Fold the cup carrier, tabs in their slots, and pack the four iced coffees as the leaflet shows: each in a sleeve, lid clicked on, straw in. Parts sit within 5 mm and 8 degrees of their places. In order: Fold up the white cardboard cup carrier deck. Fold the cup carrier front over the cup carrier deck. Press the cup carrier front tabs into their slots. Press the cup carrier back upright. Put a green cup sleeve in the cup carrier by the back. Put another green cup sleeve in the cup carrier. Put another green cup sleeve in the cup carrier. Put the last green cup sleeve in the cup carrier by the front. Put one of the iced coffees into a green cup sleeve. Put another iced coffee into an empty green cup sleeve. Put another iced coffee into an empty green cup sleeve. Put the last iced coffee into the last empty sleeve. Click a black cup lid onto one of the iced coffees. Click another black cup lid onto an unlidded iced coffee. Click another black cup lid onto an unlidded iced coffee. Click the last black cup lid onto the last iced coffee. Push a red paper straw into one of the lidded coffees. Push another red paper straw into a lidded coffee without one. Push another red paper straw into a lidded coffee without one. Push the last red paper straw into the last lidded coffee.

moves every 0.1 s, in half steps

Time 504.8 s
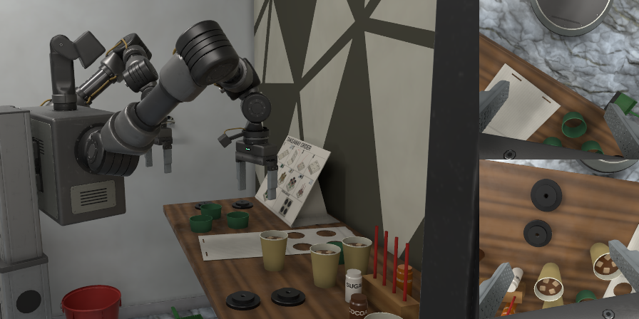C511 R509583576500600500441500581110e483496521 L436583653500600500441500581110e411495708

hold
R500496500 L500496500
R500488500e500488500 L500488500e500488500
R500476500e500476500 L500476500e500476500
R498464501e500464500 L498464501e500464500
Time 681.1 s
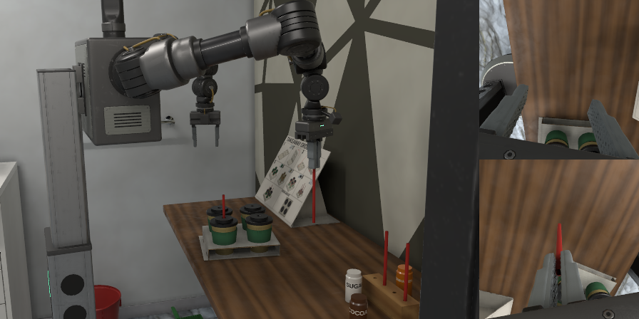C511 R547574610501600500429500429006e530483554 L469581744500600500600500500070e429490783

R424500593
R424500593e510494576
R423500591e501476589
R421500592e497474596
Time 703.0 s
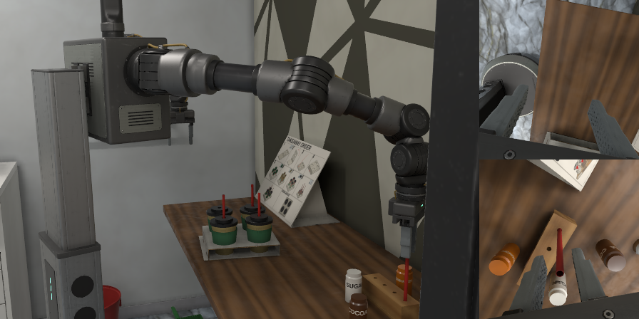C511 R592609536500600500446500416030e535514541 L443581755500600500598500520070e396490786

hold
R500500500
hold
hold
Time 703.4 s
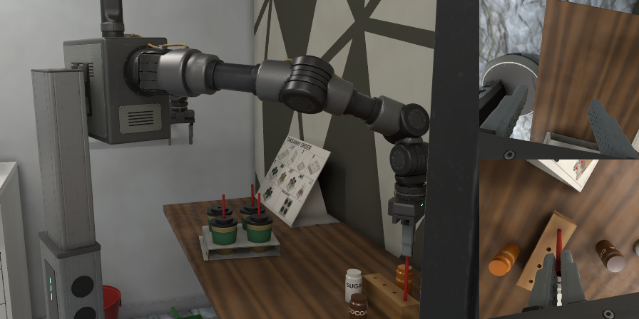C511 R592609535500600500446500416006e535514541 L443581755500600500598500520070e396490786

hold
hold
R500472500
R500442500
R498412501
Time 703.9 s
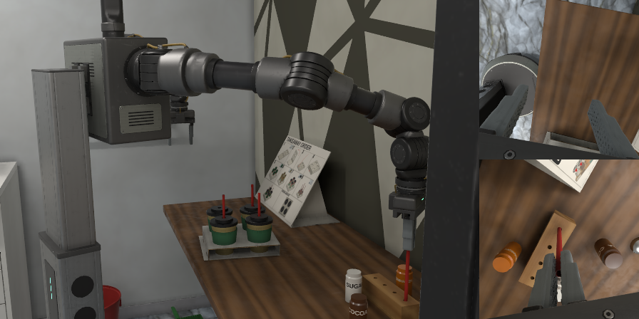C511 R592604535500600500446500416006e534510539 L444581755500600500598500520070e396490786

R494398506
R482398523
R464412544
R448432564
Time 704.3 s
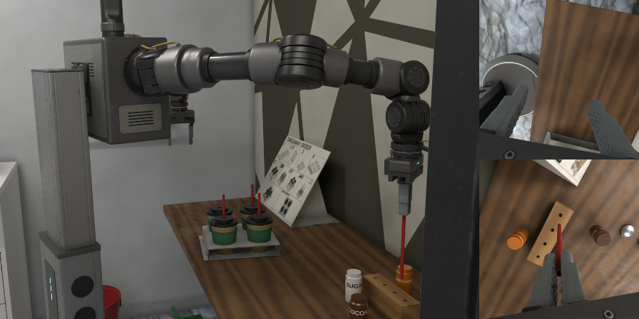C511 R589584540501600500446500416006e530501532 L443581755500600500598500520070e396490786

R437450577e474474467
R429466587e481478477
R427476591e486482485
R424484593e492484495
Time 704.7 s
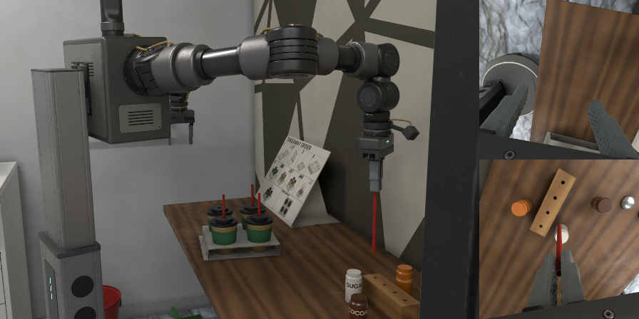C511 R578576554501600499446500416006e525496526 L443581755500600500598500520070e396490786

R424488593
R422492594
R425494595e516480525
R426498593e520472532
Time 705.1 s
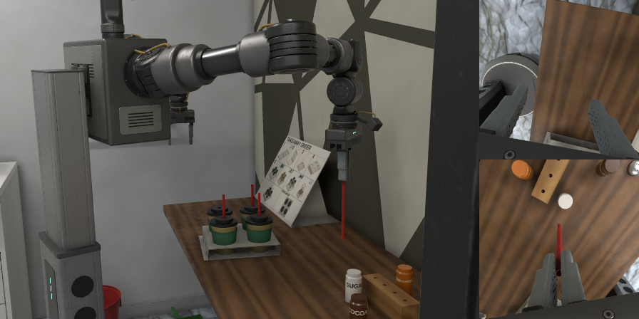C511 R561574575501600499446500416006e526493528 L443581755500600500598500520070e396491786

R425500595502500503500e525472543
R420502595e529476553
R422500594
R424500593
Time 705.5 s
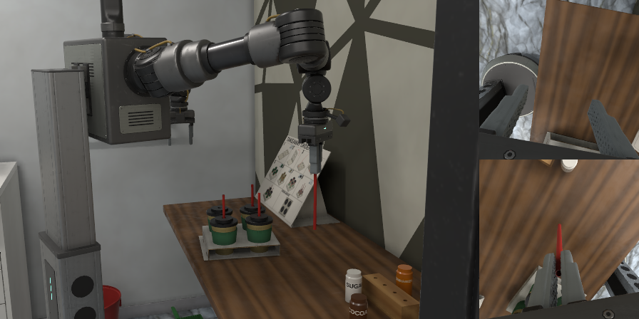C511 R546574594501600500446500416006e531488538 L443582755500600500598500520070e396490786

R424500593
R423502596
R425502595e532474607
R425502595e527472615
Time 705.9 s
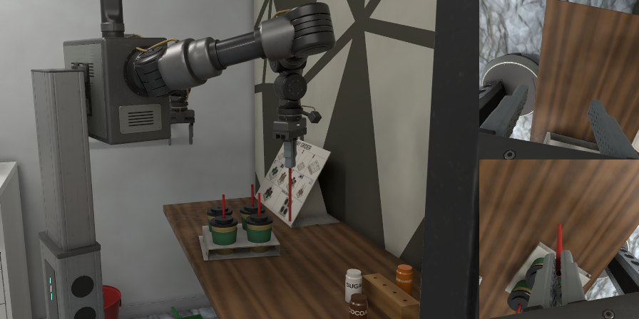C511 R532574612501600500446500416006e538483556 L443581755500600500598500520070e396490786

R420500595
R422500594
R424500593
R424500593e495486635
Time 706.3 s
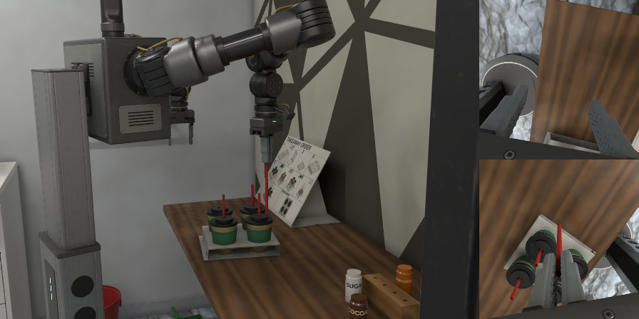C511 R518573628500600500446500416006e542479582 L443581755500600500598500520070e396490786

R425500592e485484634
R424500593
R425500592
R425500592
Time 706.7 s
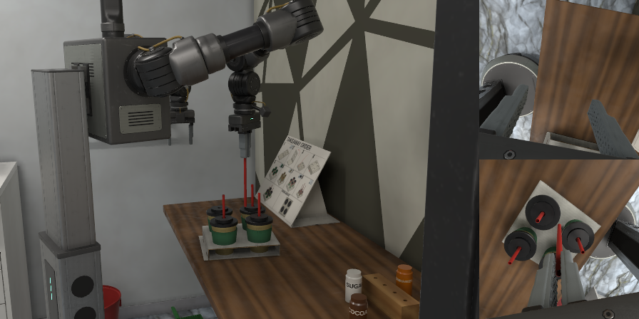C511 R503574647500600500446500416006e538477609 L443581755500600500598500520070e396490786

R427500591
R426502589e447498611
R429506587e445502601
R443514571e454512581
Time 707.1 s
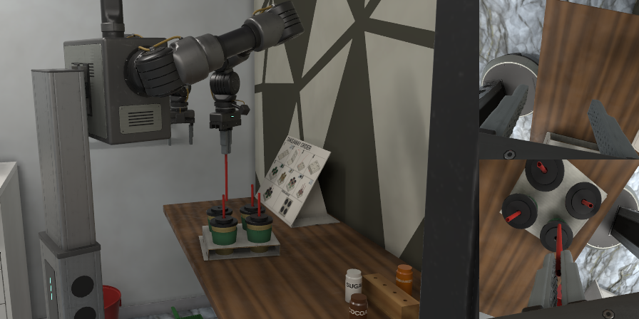C511 R487574668500600500446500416006e528477632 L443581755500600500598500520070e396491786

R462522548e471522556
R483516522e486514527
R496508505
hold
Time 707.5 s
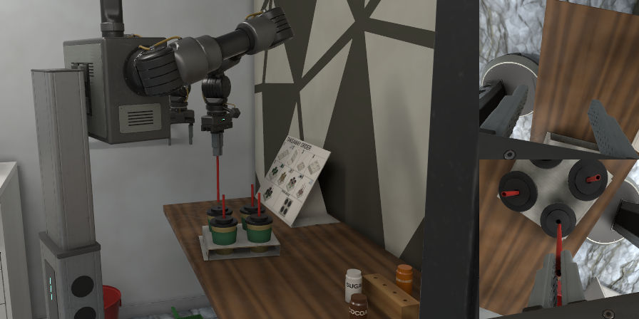C511 R482577675500600500446500416006e524480639 L443582755500600500598500520070e396490786

hold
hold
R501510502
R504520502
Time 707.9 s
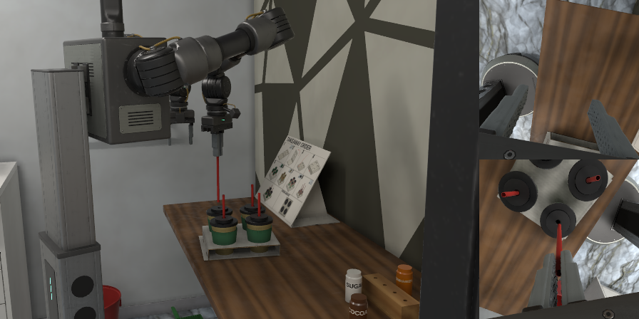C511 R482578674500600500446500416006e524481639 L443581755500600500598500520070e396490786

R503526501
R503524501
R502522499
R500524500
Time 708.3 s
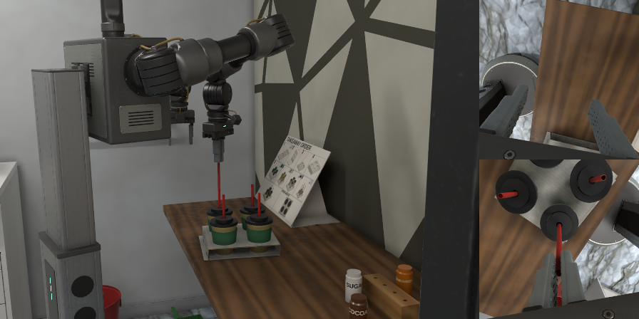C511 R482582675500600500446500416006e524485641 L443581755500600500598500520070e396490786

R499536498
R500550500
R500566500
R500576500
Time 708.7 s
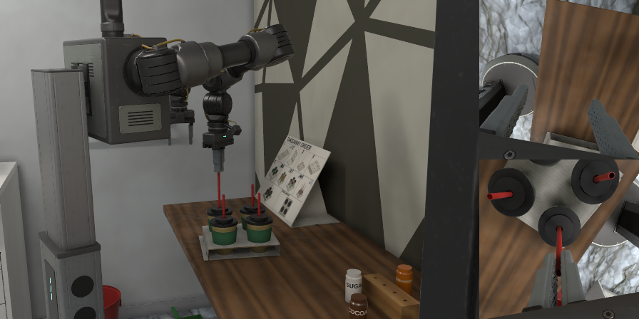C511 R482592675500600500446500416006e525493643 L443581755500600500598500520070e396490786

R500576500e495558515
R500566500
R500552500
R501536497
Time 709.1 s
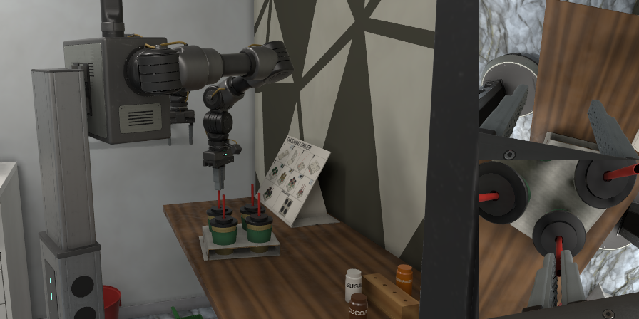C511 R482606675500600500446500416006e524504645 L443581755500600500598500520070e396490786

R501518497
hold
hold
hold
